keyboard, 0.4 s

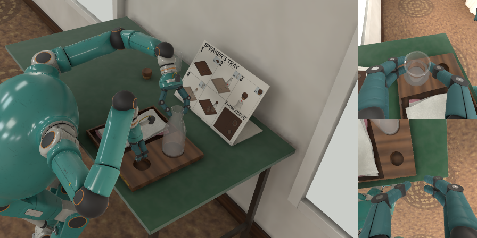R -53 991 994, 17 98 12, 53 1 -85, 26, tips 0 -22 146, 12 21 147, -12 21 147. L 80 987 1218, 26 71 -65, -93 0 -38, 40, tips 0 29 145, 12 -28 146, -12 -28 146. Base. Camera 1208, 6 64 76, 100 -9 0

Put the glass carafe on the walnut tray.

L> f9 x15
